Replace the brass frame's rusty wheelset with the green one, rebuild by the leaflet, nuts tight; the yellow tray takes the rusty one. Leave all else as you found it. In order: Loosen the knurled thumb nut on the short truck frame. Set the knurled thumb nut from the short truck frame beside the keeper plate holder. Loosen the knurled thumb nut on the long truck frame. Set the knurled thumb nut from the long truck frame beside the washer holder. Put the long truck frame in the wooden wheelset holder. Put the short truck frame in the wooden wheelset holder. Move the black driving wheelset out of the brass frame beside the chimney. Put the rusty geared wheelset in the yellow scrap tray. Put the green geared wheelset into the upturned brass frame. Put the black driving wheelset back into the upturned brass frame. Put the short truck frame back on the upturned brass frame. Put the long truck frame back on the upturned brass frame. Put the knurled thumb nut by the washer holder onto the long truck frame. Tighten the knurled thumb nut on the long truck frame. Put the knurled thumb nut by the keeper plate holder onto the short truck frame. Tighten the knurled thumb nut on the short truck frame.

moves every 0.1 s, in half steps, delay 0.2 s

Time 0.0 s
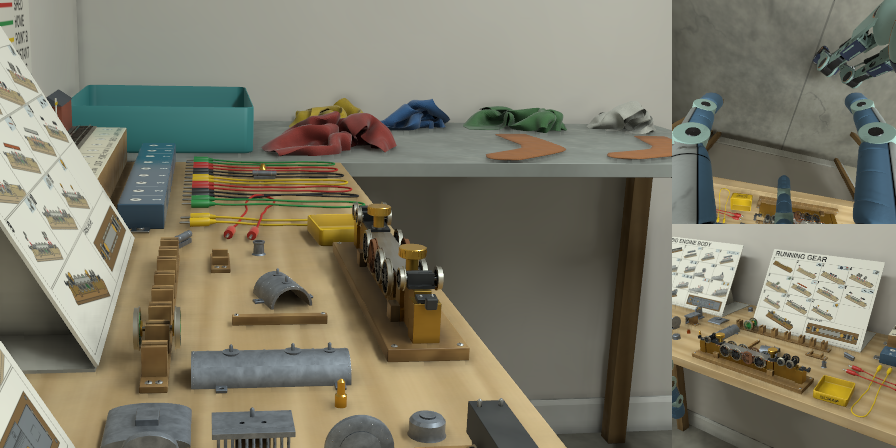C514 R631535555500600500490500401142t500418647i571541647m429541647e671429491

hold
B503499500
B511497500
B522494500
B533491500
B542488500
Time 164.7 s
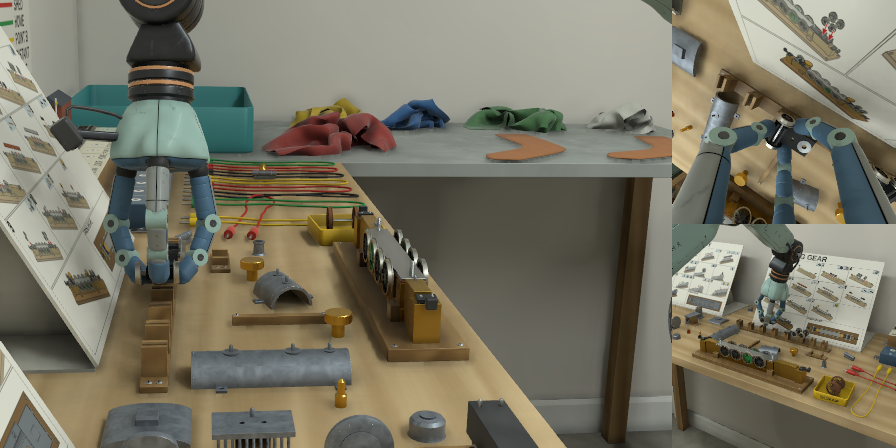C514 R464565458503596473489528595024t500480646i518510648m483510647e541471489

R572474499
R593490497502500501500
R602498497
R604500498
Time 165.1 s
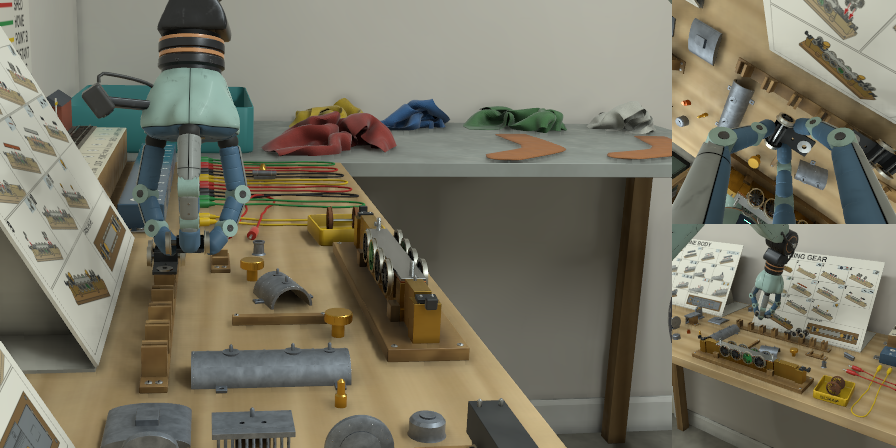C514 R476559458503596473489527595024t500480646i518510648m483510647e551456490

R607500500
R606498499
R603498500
R598500500503500499500
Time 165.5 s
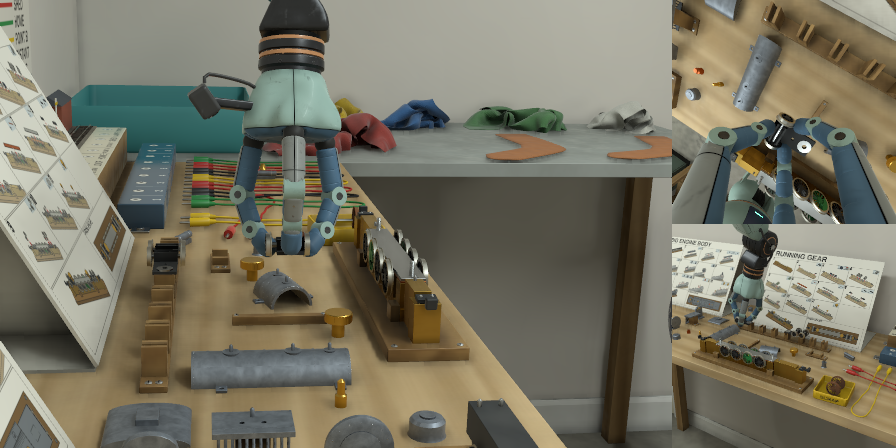C514 R499559457502596473489527596024t500480646i518510648m483510647e565443491

R581502499
R563504498
R538508498
R516514500
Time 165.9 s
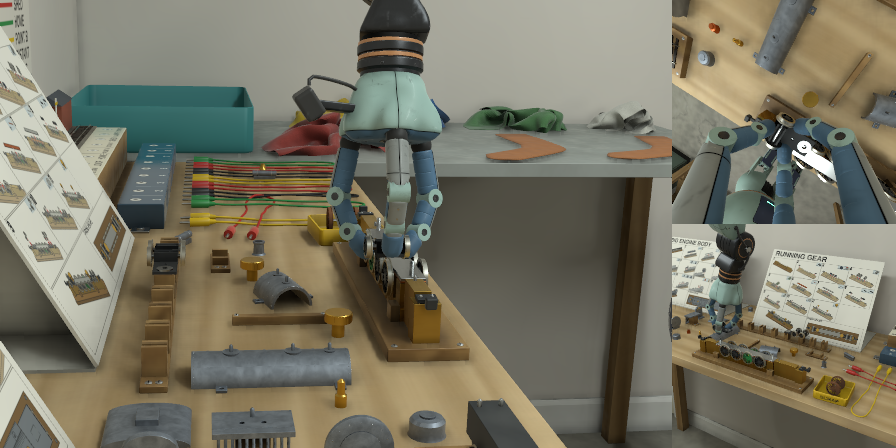C514 R518559457502597474489526596024t500480646i518510648m483510647e576436492

hold
hold
hold
hold
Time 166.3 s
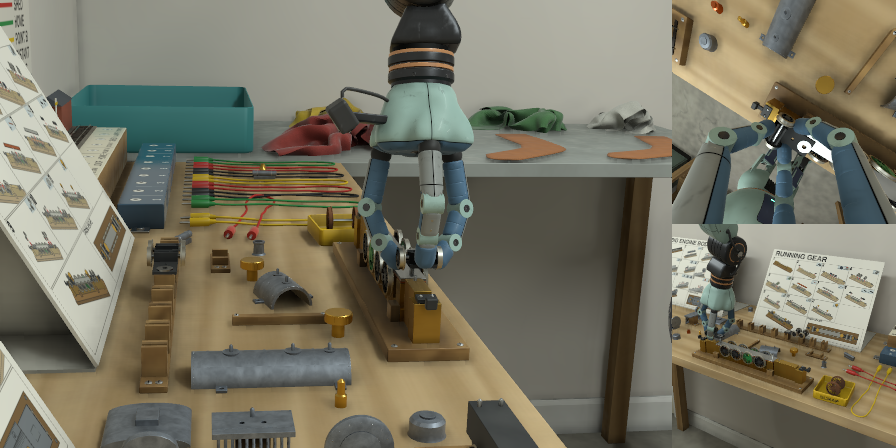C514 R522561457502597474489526596024t500480646i518510648m483510647e576436492

R500504500502498501500
R500508500
R501508498
R500506500
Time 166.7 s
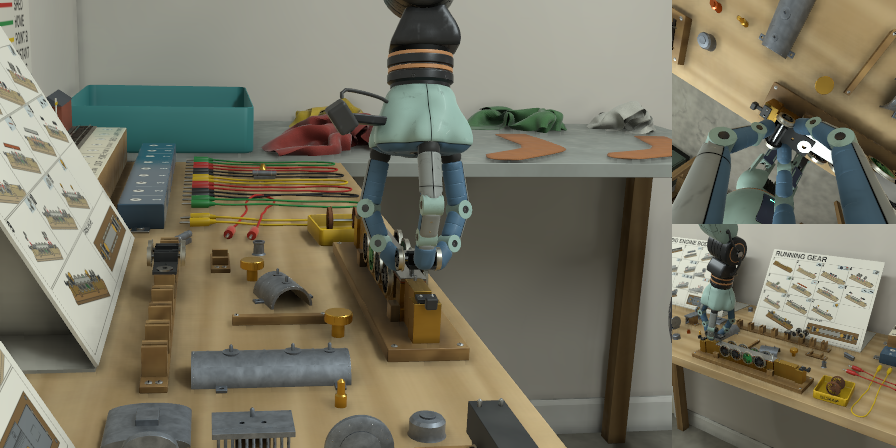C514 R522562457502597475488525596024t500480646i518510648m483510647e575436492

R500506500
R500508500
R500508500
R500508500
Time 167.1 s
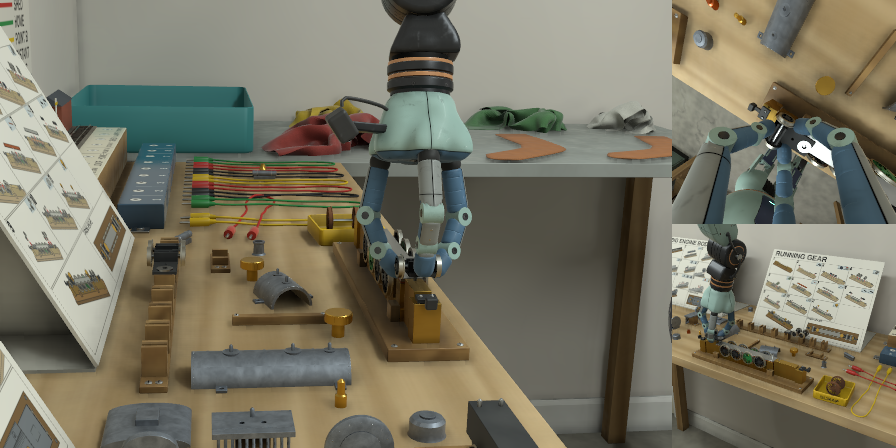C514 R522563457502597475488525596024t500480646i518510648m483510647e574437491

R500508500
R500508500
hold
hold
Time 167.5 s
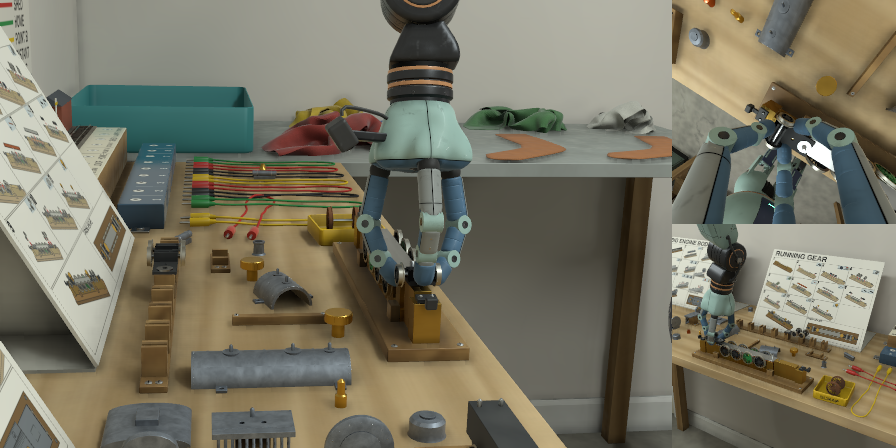C514 R522565457502597475488525596024t500480646i518510648m483510647e573437491

hold
R500502500
R500502500498502499500
R500502500
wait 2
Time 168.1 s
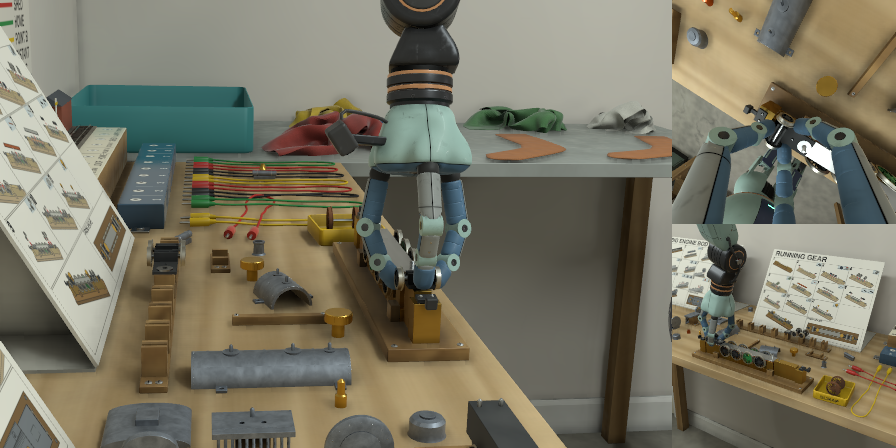C514 R522566457502597474489526596024t500480646i518510648m483510647e573438491

hold
Rt500499500i495499498m504499498
Rt500499500i499500500m501500500
Rt500498500i502501500m498501500
Rt500496500i504502500m497502500
Rt500493500i507504499m493504499
Rt500495500i505503499m494503499
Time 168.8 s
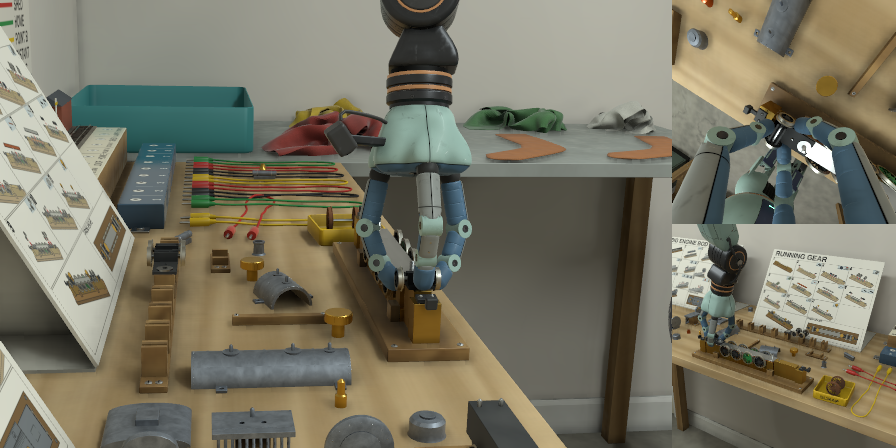C514 R522566457502597474489526596029t500478647i520511648m481511648e573438491

Ri502502499m497502499
R500498500i500500499
R500482500
R497464501499498502500
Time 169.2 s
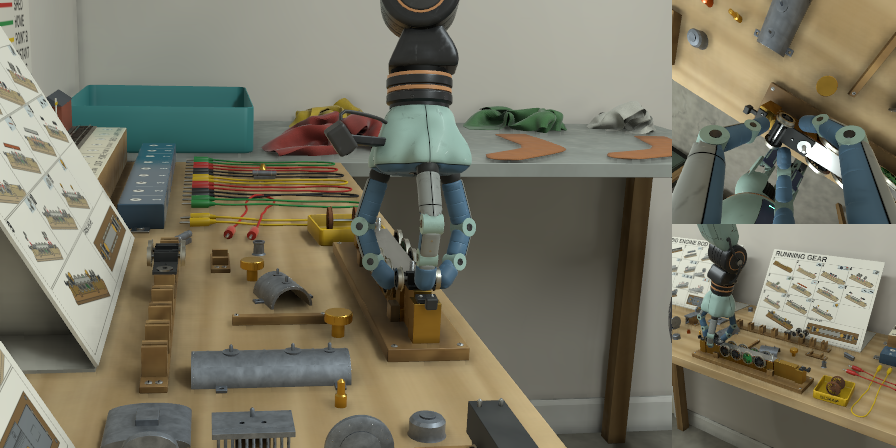C514 R522565457502597474489526596039t500473647i524514647m476514647e573438491

R491448504502486505500
R482440508505472507500
R464458515507450513500m500499500
R450484520507430516500
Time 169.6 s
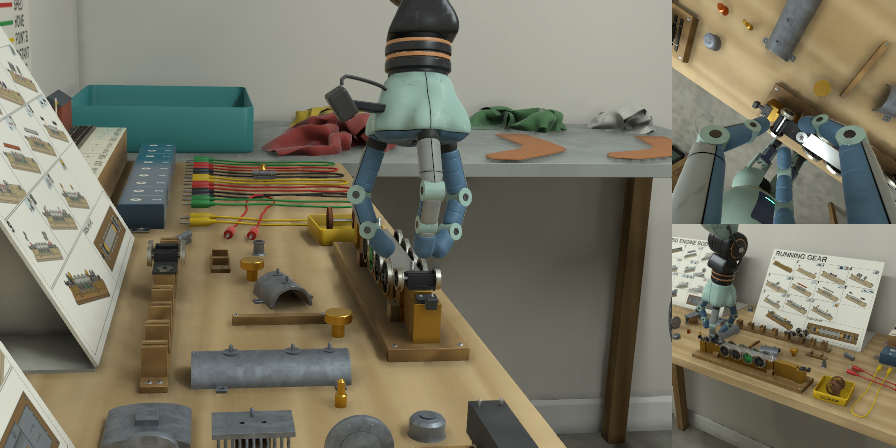C514 R520555458501597476477524594038t500473647i524514647m476514646e579434493

R443498523509422517500
R441500524509418517500
R443500523510416515500
R442500525510414515500
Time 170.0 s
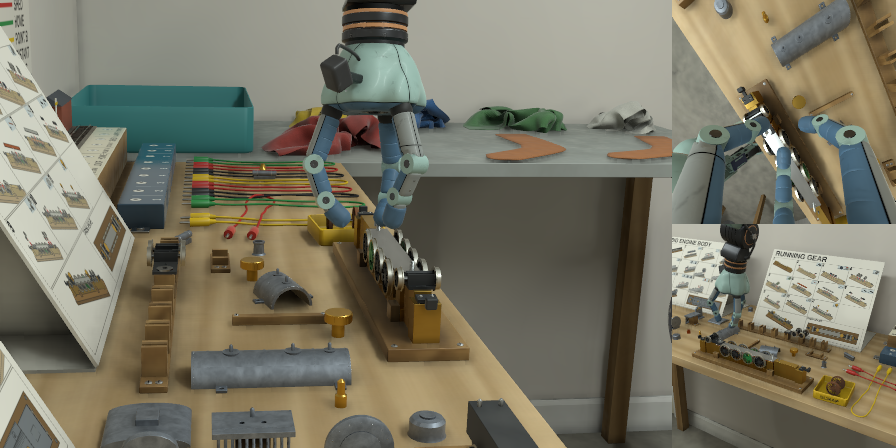C514 R508553463502598483427513567038t500473647i524514647m476513646e573437493

R442500522511416513500i499500500
R441500524510414510500
R443502523511416509500
R442502525511416509500
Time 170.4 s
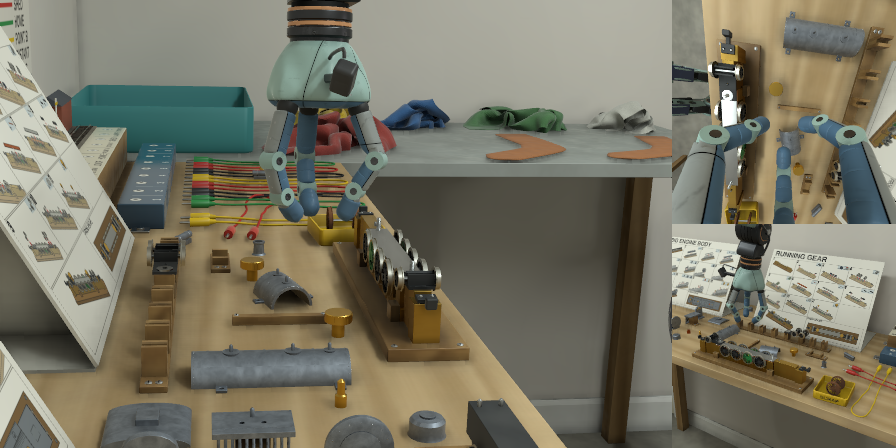C514 R495553469501600491400502509038t500473647i523514647m476513646e565443492

R441500524510416506500
R441500524511414504500
R443500523512414502500
R443500523512414500500
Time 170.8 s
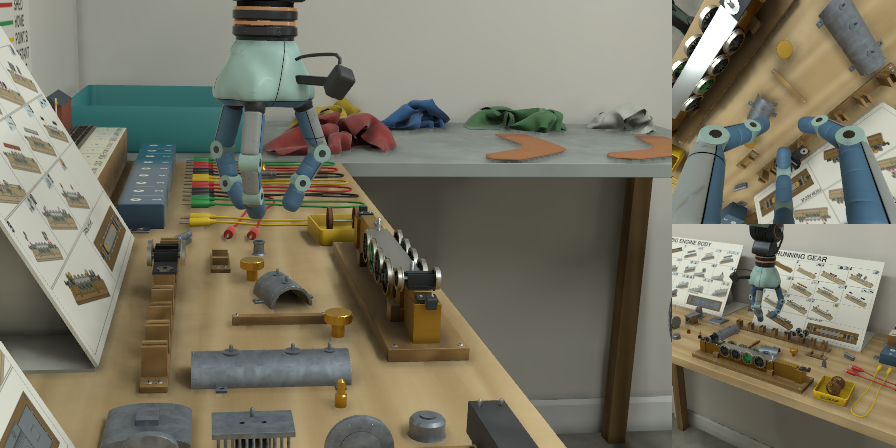C514 R482553474500600500415500448038t500473647i523514647m476513646e557449491

R441500524513414498500
R443500523512416495500
R445502524513416493500
R449508522512422495500
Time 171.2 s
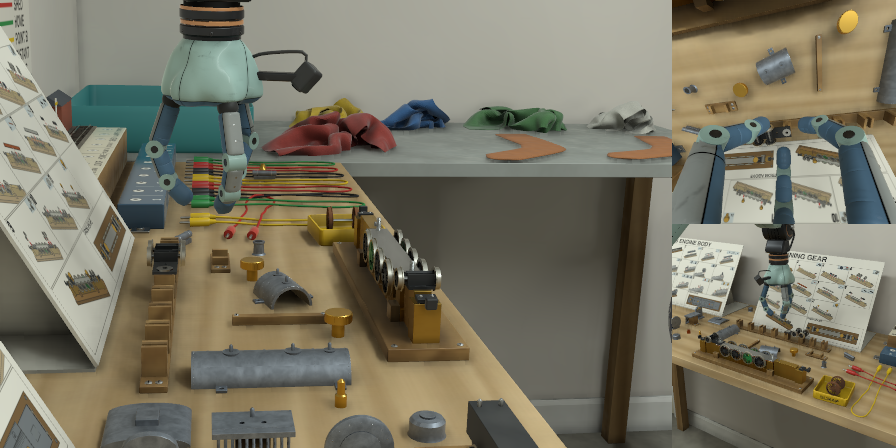C514 R470553480500600508465508407038t500473647i523514647m476513646e549459490

R459528516509440496500
R471548511506460497500
R485554506504478497500
R496542503
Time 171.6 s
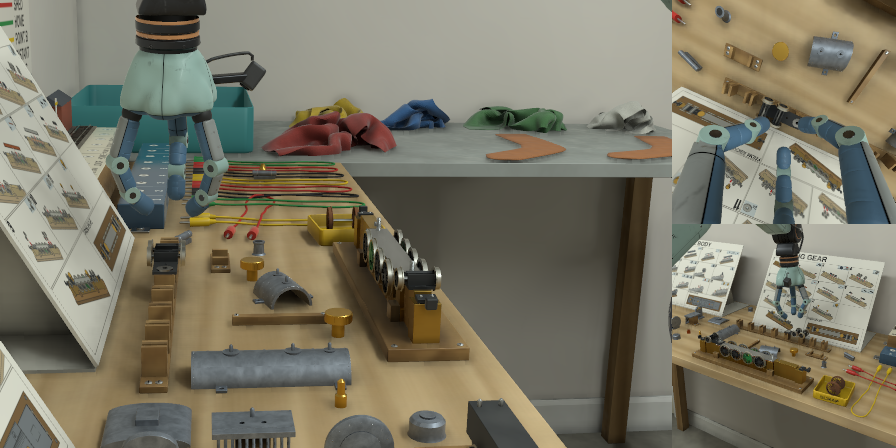C514 R460559484499599515510515402038t500473647i523514647m476513646e542469489

R500522500500498500500
R500508500
hold
hold
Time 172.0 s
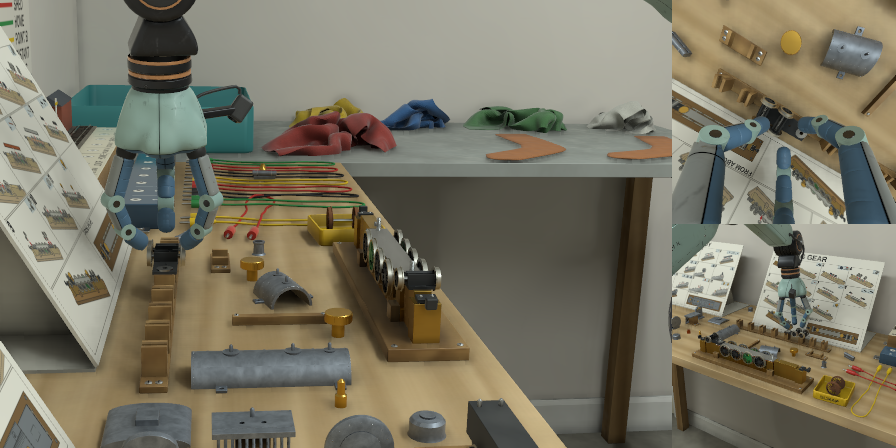C514 R460565484499599515514515402038t500473647i523514647m476513646e541472489

Rt500493500i502501500m499501500
Rt500490501
Rt500490501
Rt500490501
Rt500491500
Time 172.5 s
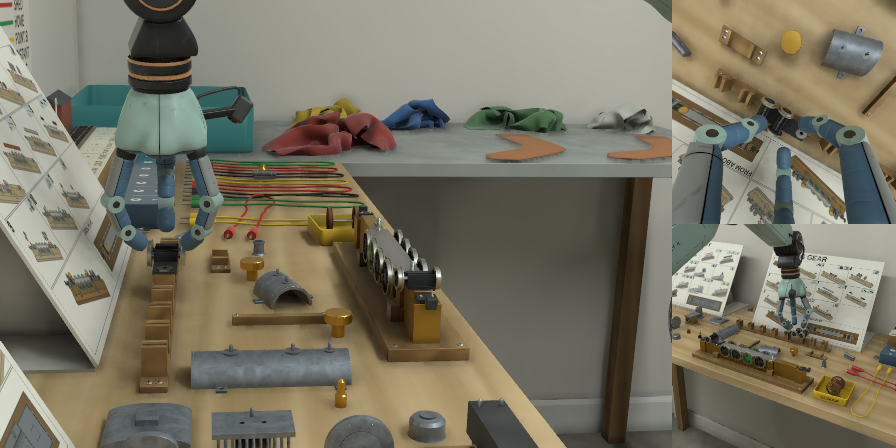C514 R460565484499599515514515402044t500466647i524514647m476514646e541472489

Rt500491500
Rt500492500
Rt500492499
Rt500492499
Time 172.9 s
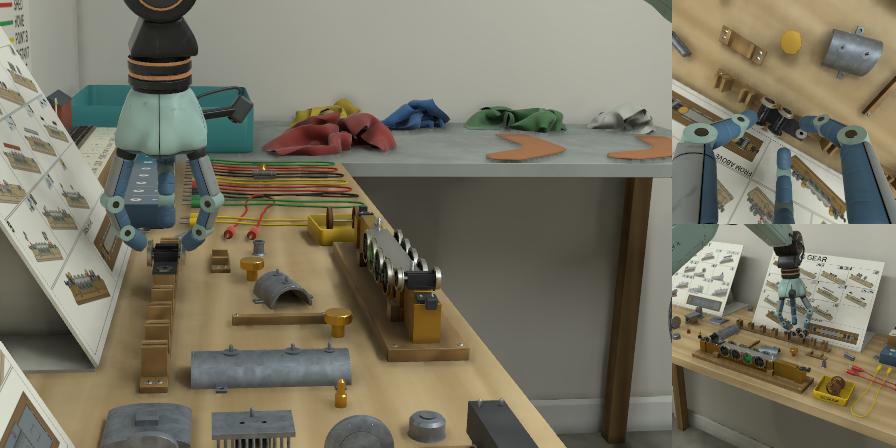C514 R460565484499599515514515402052t500455647i525515647m475514646e541472489

hold
hold
hold
R500508500
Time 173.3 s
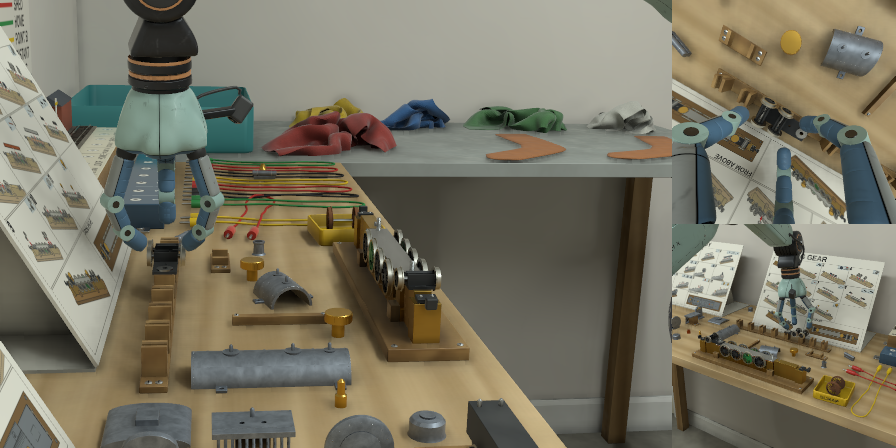C514 R460565484499599515514515402057t500446647i525515647m475514646e541472489

R500516500
R500522500
R499524502501500503500
R499522502
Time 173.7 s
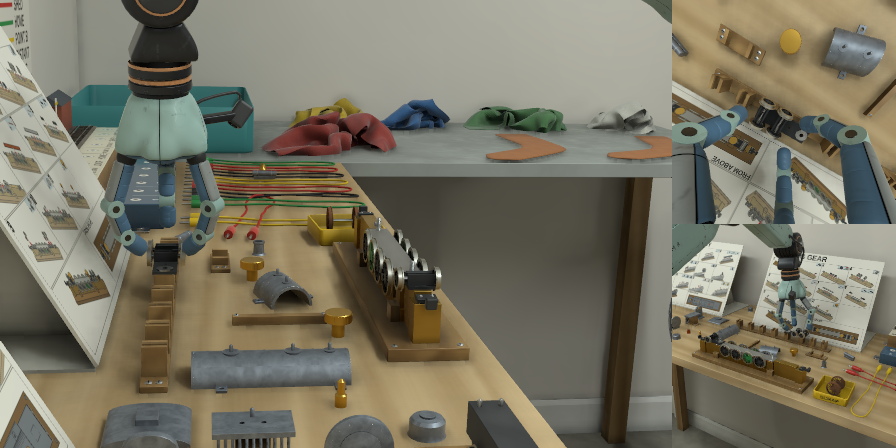C514 R460567484499599515514515402058t500446647i525515647m475514646e540473489

R500518500
R500510500
hold
hold
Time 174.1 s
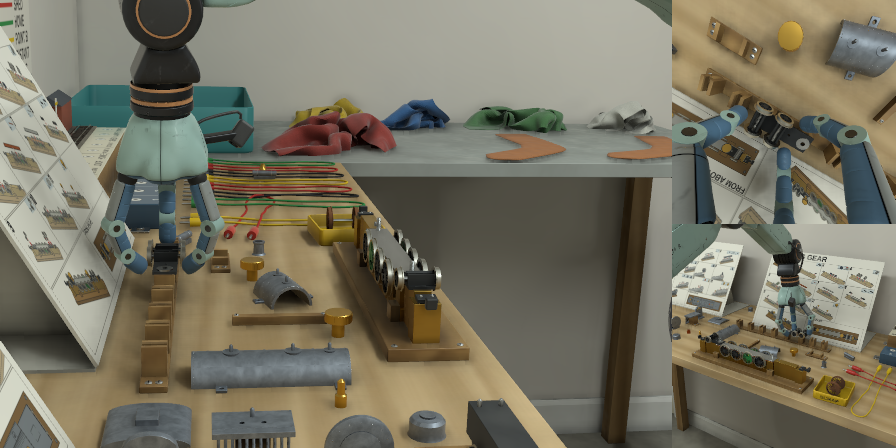C514 R460571484498599515514515402058t500446647i525515647m475514646e539474489

Rt500509500i497498501m503498501
hold
hold
Ri496498500m504498500
Rt500502500i496498500m504498500
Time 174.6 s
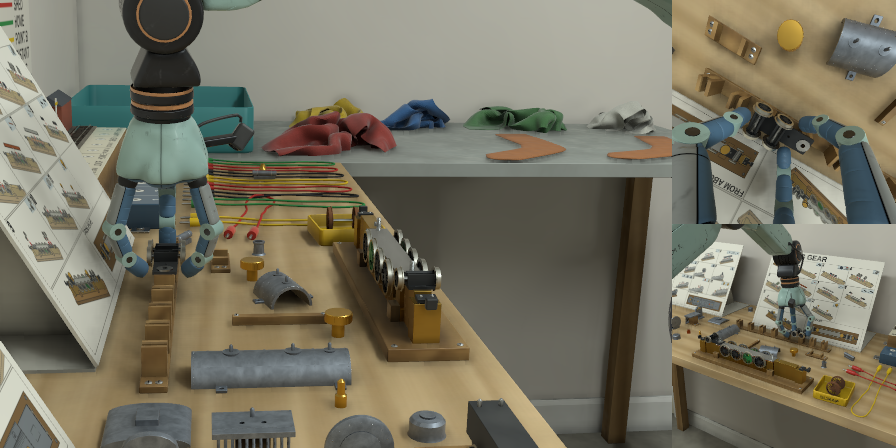C514 R460571485498599515514515402050t500453647i523513647m477513647e539474489

Ri496497500m504498500
Ri496497499m504498499
Rt500502500i495497499m505497499
Ri494497498m505497499
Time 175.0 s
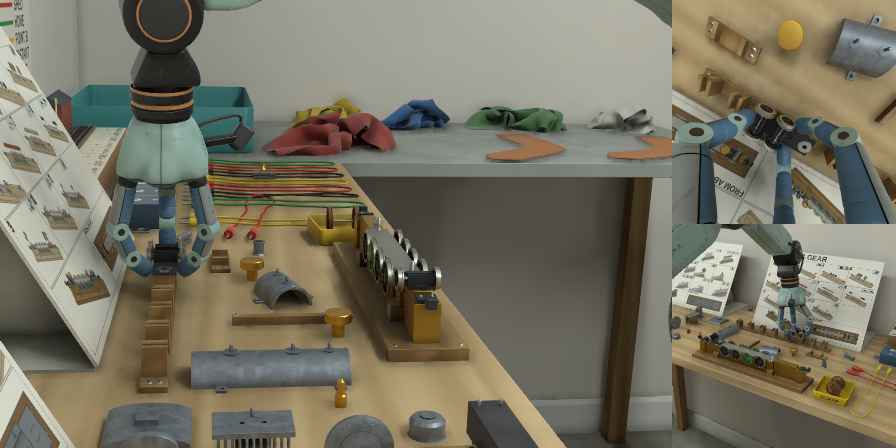C514 R460571485498599515514515402043t500455647i520511648m481511648e539474489

Rm505497499
Ri493497498m506497498
Ri493497497m508497497
Rm508498497
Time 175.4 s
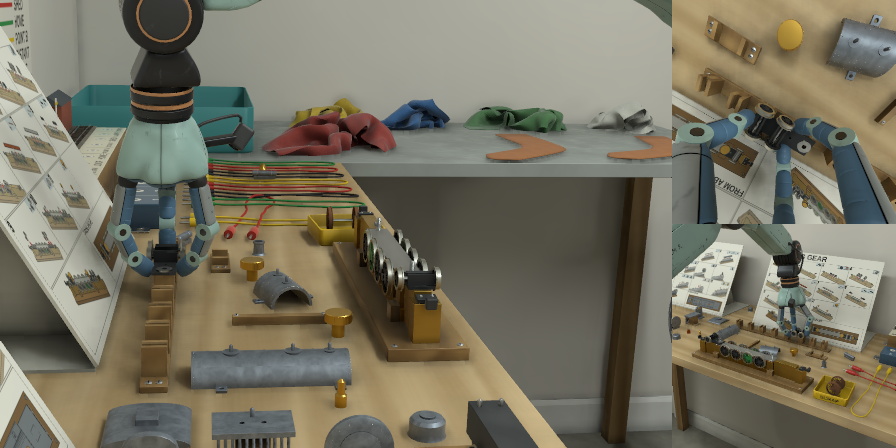C514 R460571484498599515514515402042t500455647i518510648m482510648e539474489

Ri493497497
hold
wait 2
R500494500
R500486500
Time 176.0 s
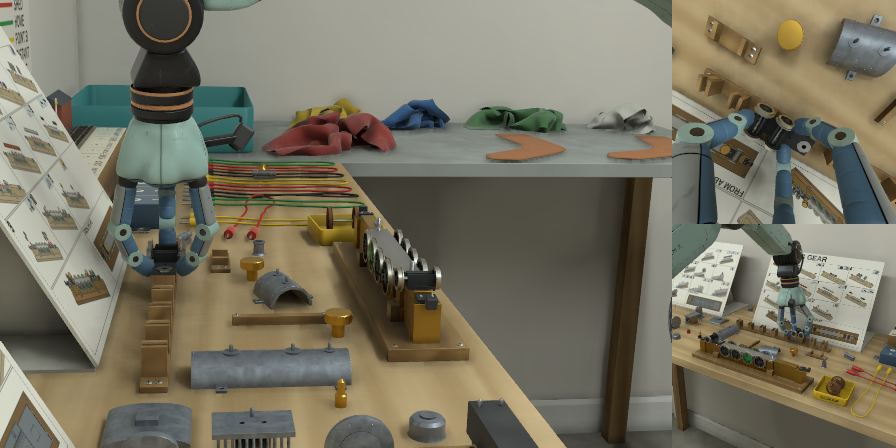C514 R460571485498599515514515402041t500455647i518510648m482510648e539474489

R500480500
R500478500
R500484500
hold
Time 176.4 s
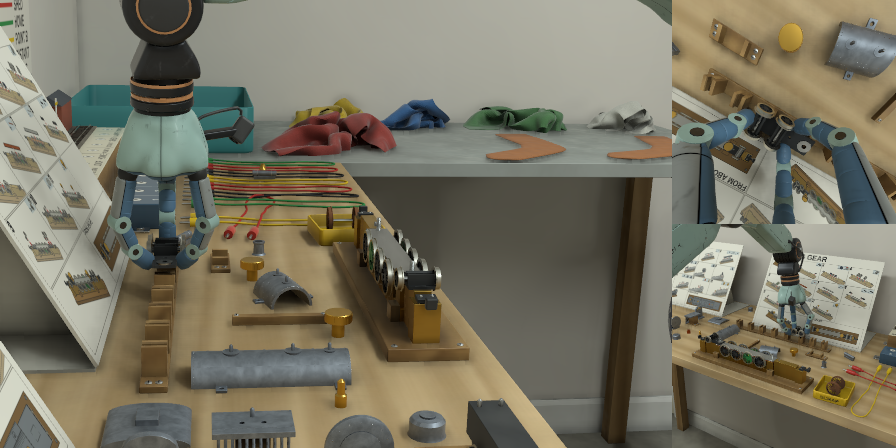C514 R460568485498599515514515402041t500455647i518510648m482510648e540472489

hold
hold
R500486500
R505470503
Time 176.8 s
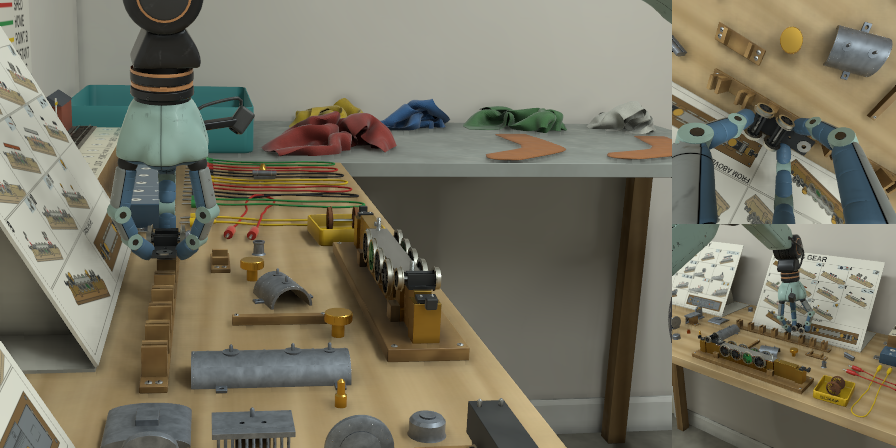C514 R460567485498599515514515402041t500455647i518510648m482510648e540472489

R522462510
R543460522
R567474535
R586488548
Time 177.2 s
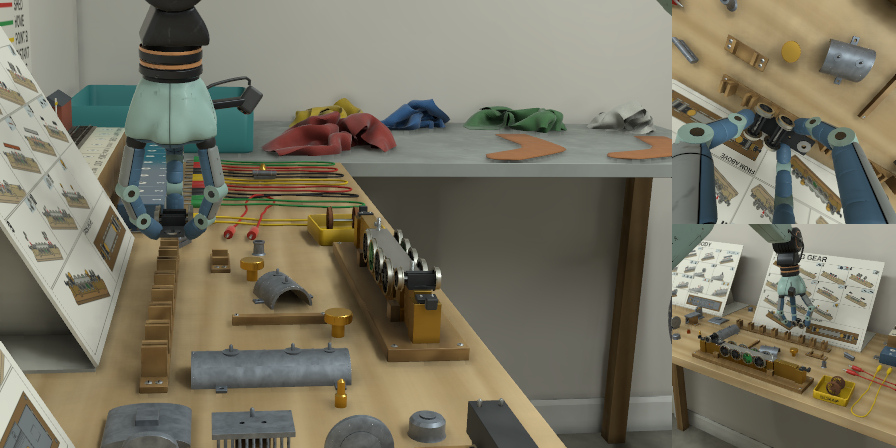C514 R465560487498599515514515402041t500455647i518510648m482510648e545464491

R595498551
R595500551
R595498551
R594498550
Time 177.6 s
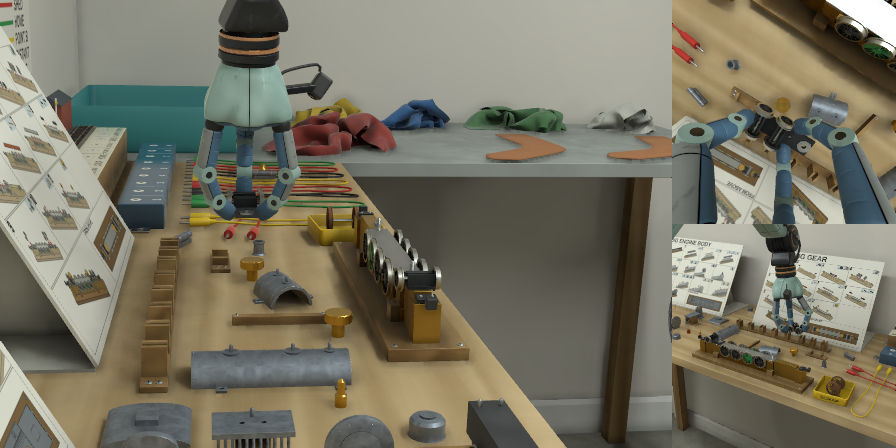C514 R485559498497599515514515402041t500455647i518510648m482510648e558448497

R594498550503498499500
R590500548
R576500540
R560504531
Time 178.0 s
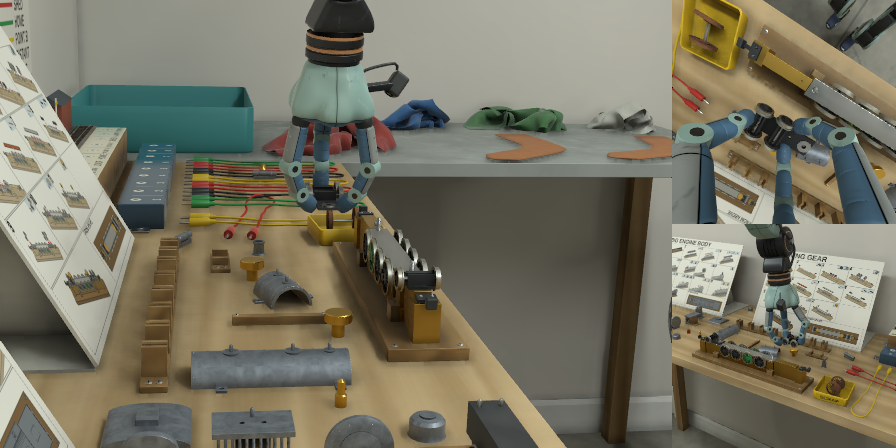C514 R505559508496599516515516402041t500455647i518510648m482510648e571438501

R536510518
R514514508
R503510502
hold
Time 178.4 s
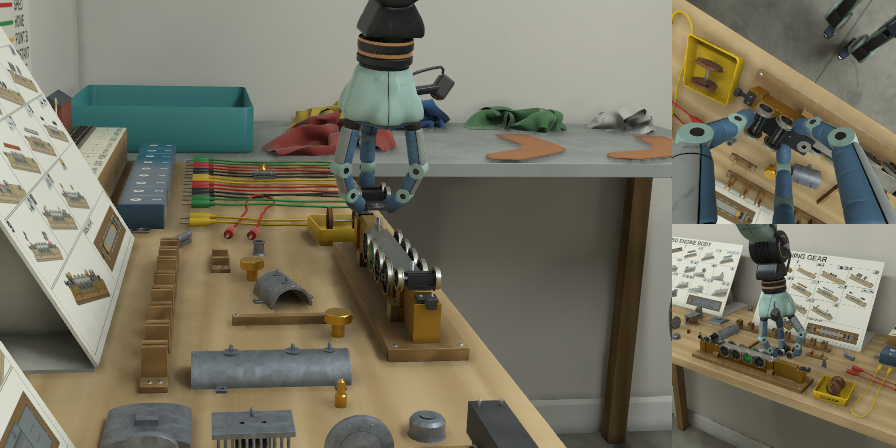C514 R514561513497599516515516402041t500455647i518510648m482510648e576435503

hold
R500502500
R499506502499500502500
R499508502
R500506500
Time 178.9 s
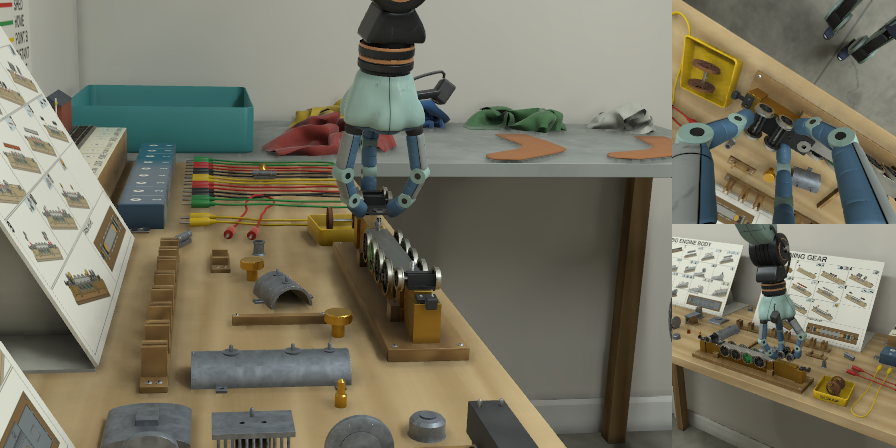C514 R514561513497599516515516402041t500455647i518510648m482510648e575436503

R500506500
R500506500
R500508500
R500510500
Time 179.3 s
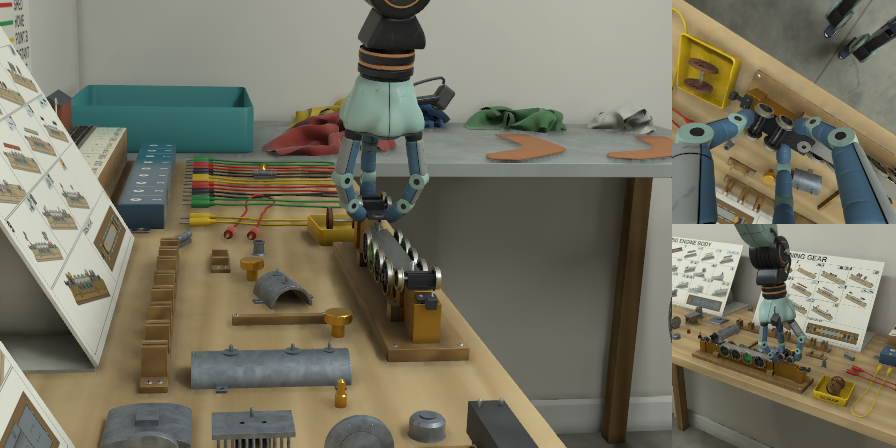C514 R514563513497599516515516402041t500455647i518510648m482510648e574436503

R500508500
R500506500
hold
hold
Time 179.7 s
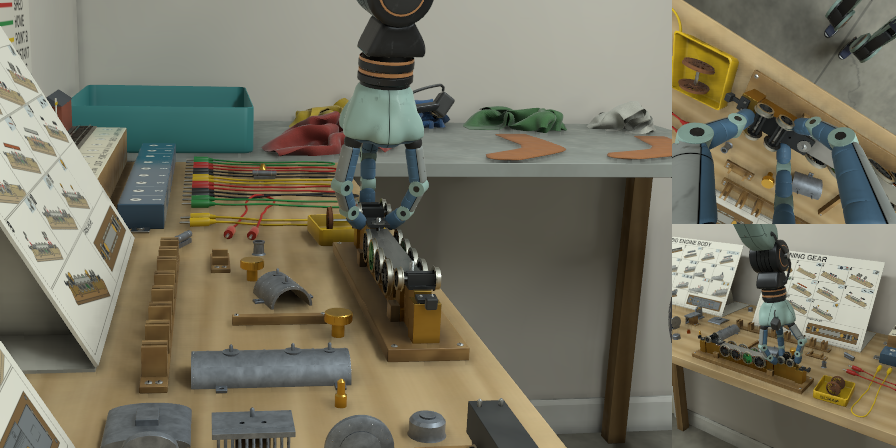C514 R514565513497599516515516402041t500455647i518510648m482510648e573437503

R500500500
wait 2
R500502500500502500500
R500502500501502498500
R500502500
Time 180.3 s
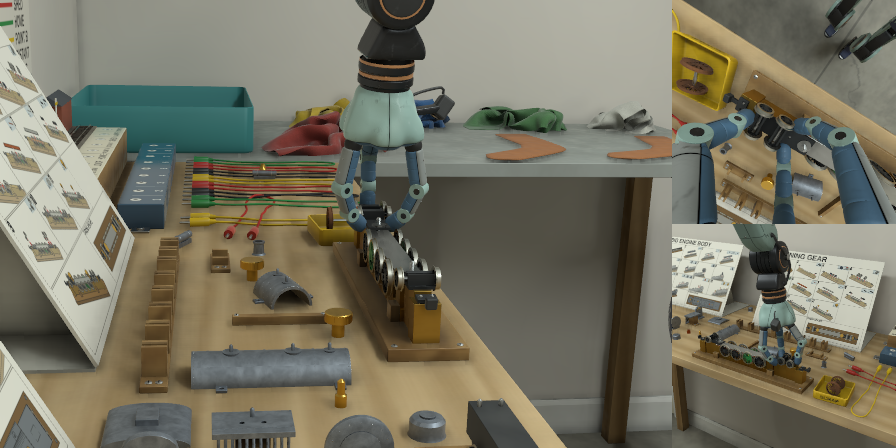C514 R514565513497599516514516402041t500455647i518510648m482510648e572437503

hold
hold
hold
Rt500501500i496499499m501499500
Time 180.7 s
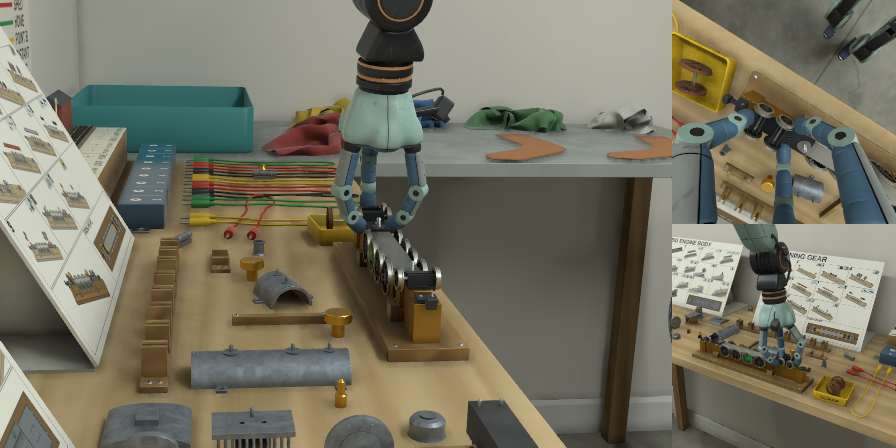C514 R514566513497599516514516402041t500455647i518510648m482510648e572438503

Rt500501500i499500500m501500500
Rt500498500i502501500m498501500
Rt500496500i504502500m497502500
Rt500489500i514508499m486508499
Rt500478500i530518498m470518498
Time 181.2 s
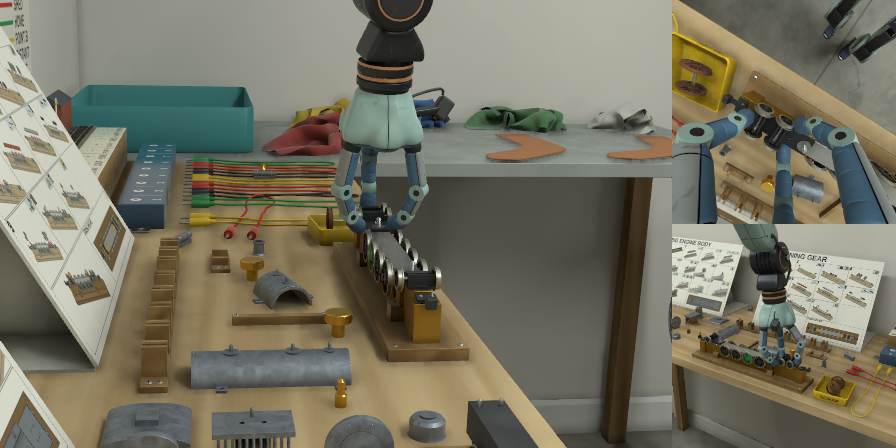C514 R514566513497599516514516402044t500453647i520510648m481510648e572437503

Rt500484500i526516499
Rt500493499m481511499
Rt500504499m493505499
Rt500508500i502501500
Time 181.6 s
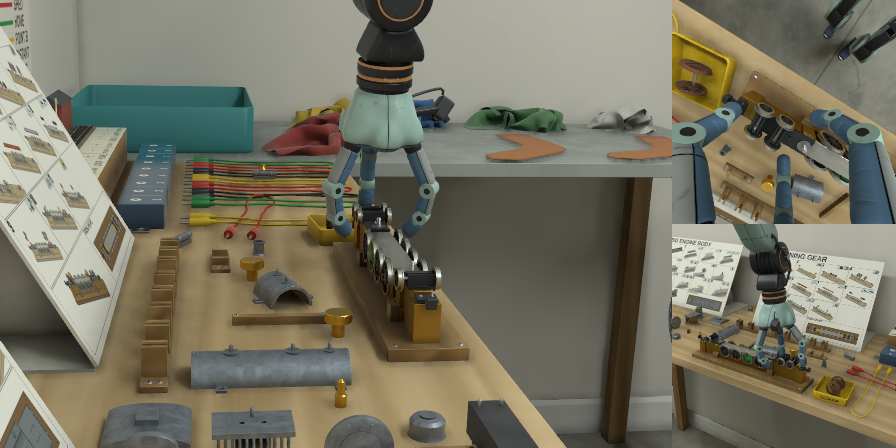C514 R514566513497599516514516402096t500434647i545525647m456525647e572437503

Rt500508500
hold
R500494500
R500484500
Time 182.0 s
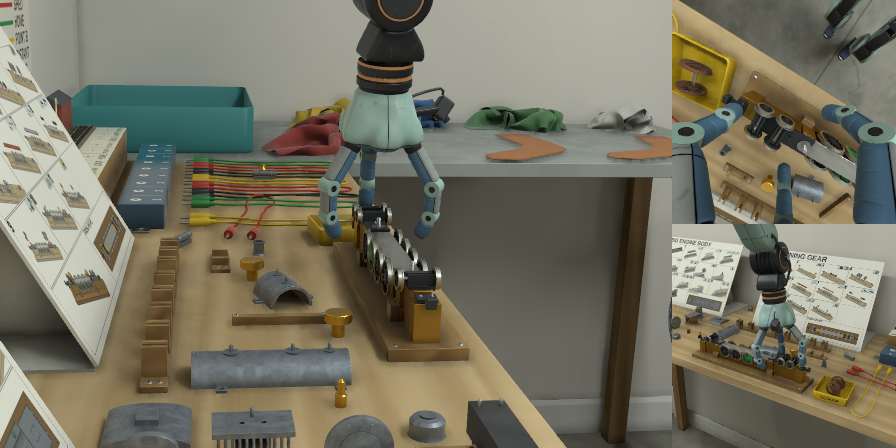C514 R514566513497599516514516402096t500443647i548528647m452528646e572437503

R500474500
R500468500
R500468500
R498470499
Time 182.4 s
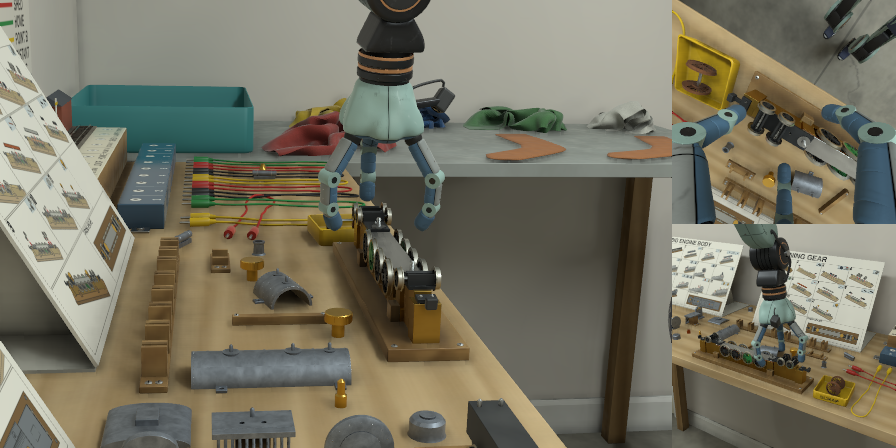C514 R514562513497599516514516402095t500444647i548528647m452528646e575435503

R500480500
R500490500
R500498500
hold
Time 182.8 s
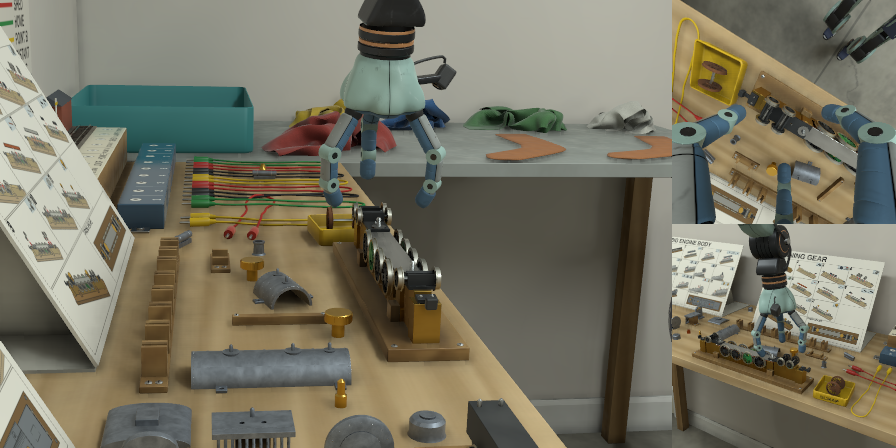C514 R514556513497599516514516402095t500444647i548528647m452528646e578434503

hold
R498490499t500510500i490495500m510494500
R493480496
R474476490496498500500t500509500i490495500m511494500
R451480482492496498500t500511500i490494500m510494500
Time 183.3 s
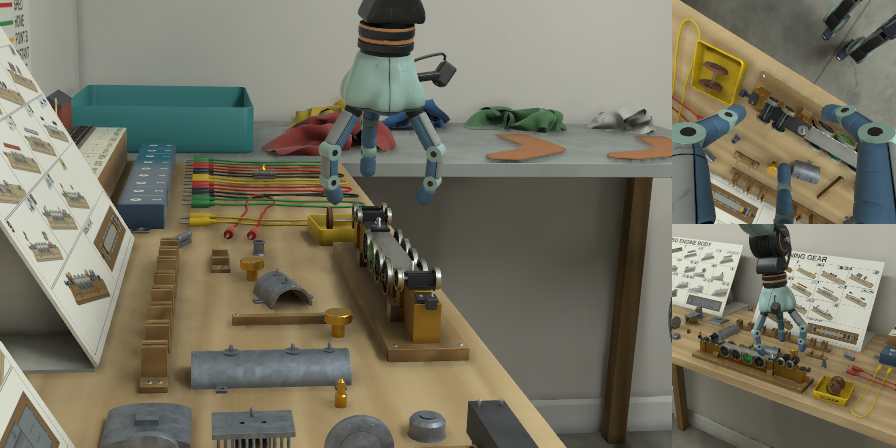C514 R514555513497599516514516402086t500449647i545526647m456526646e579433502

R430490474490494497500t500511500i490494500m510494500
R417498468489492496500t500512500i489494500m510494500
R412500465488490498500t500512500i489493500m510494500
R413504467488490498500t500502500i497498499m503498500
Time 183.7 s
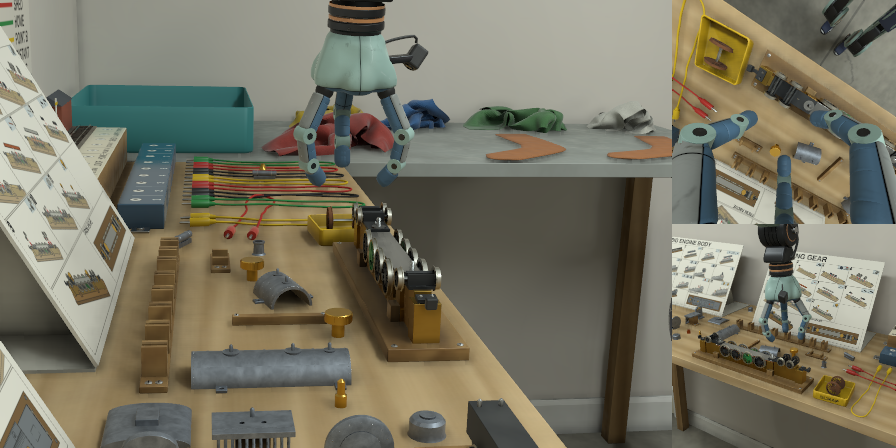C514 R502551508499599510517510402059t500462647i533519647m468519647e570438502

R424524472489492499500t500506498i492495497m507496498
R439544478491494500500t500502499i498499499m501499499
R464560487t500507498i493496498m506496498
R485568494t500502501i500500501m501499501
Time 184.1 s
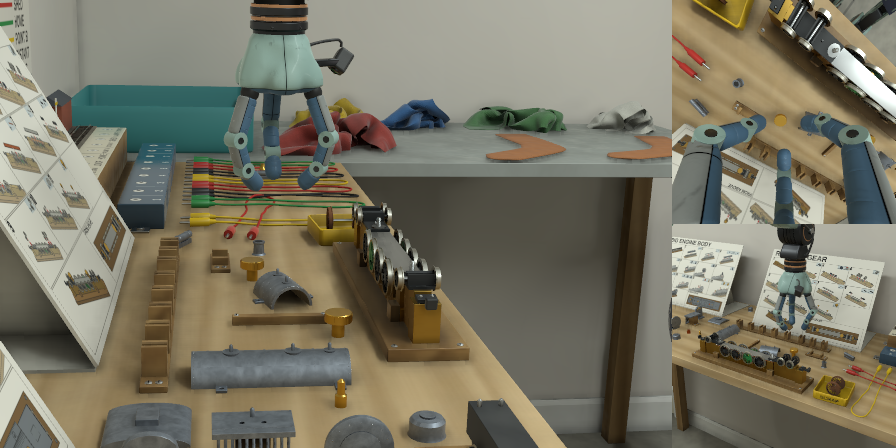C514 R484555501501600502524502403042t500470646i524514646m475514646e557449501

R498556499499500502500t500500501i499500500m501499500
R502538501t500503499i495497498m506497498
R500520500t500501500i499500500m501500500
Rt500505499i495497499m506497499
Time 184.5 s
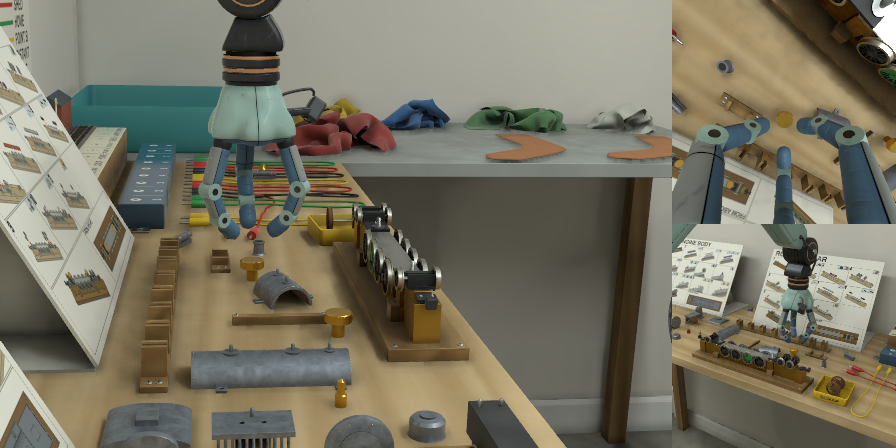C514 R481567500501600500525500403036t500473646i522513646m477513646e551455501

Rt500500501i501501501m499501501
Rt500499501i503502502m497502502
R502500501
R502508501
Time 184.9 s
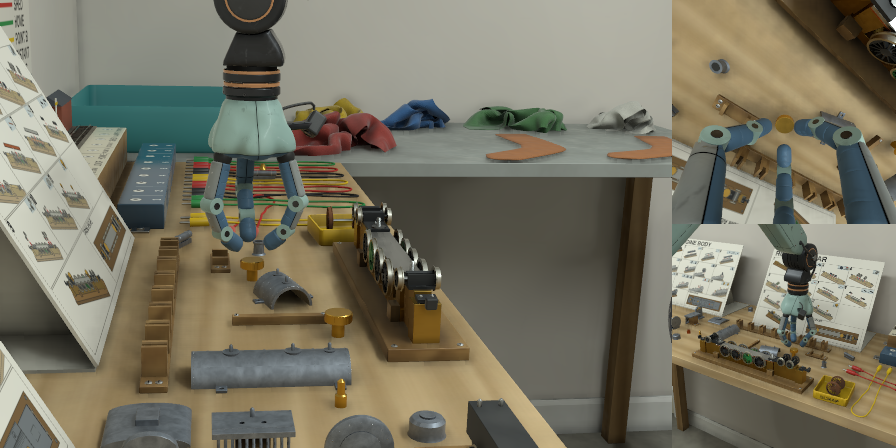C514 R481569500501600500525500403029t500476646i519511645m481511645e551456501

R501516498
R501522498i501500500
R500522500
R500520500
